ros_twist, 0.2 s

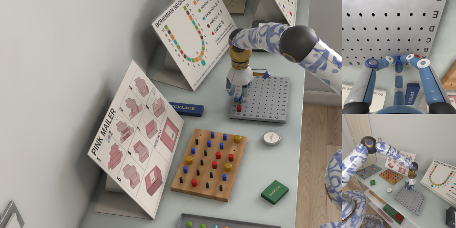R 411 -390 857, 0 -1 -100, 74 67 -1, 8, tips 0 -13 146, 11 6 146, -10 6 146. Camera 641 924 2017, 1 -74 -67, -99 7 -10

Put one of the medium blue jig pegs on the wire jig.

twist: {linear: {x: 0.002, y: -0.002, z: 0.002}, angular: {x: 0.00, y: 0.00, z: 0.00}}
gripper: {position: 0.009}
thumb: {thumb_x: 0.000, thumb_y: -0.022, thumb_z: 0.008}
index: {index_x: 0.027, index_y: 0.013, index_z: 0.011}
middle: {middle_x: -0.026, middle_y: 0.013, middle_z: 0.011}
